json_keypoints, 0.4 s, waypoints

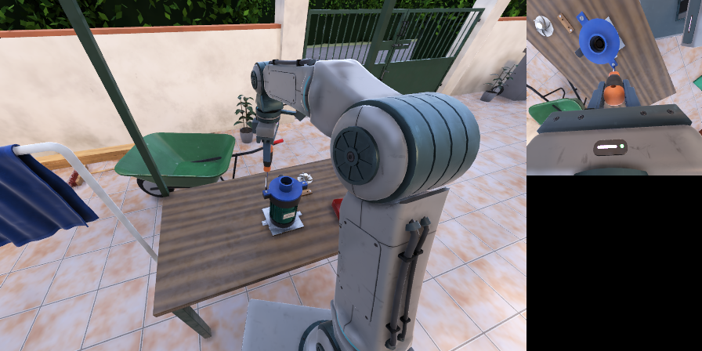R 500 203 392, 1 -1 -100, -100 9 -1, 31. Base. Head 7 42. Camera 6 160 750, 73 9 -67, 12 -99 0
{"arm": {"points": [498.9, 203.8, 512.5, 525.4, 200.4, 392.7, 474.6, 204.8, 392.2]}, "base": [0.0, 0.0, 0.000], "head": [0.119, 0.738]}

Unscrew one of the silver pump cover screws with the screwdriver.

{"arm": {"points": [498.1, 206.4, 512.5, 507.2, 187.6, 392.5, 487.0, 224.2, 392.5]}, "base": [0.1, 0.0, 0.000], "head": [0.116, 0.738]}
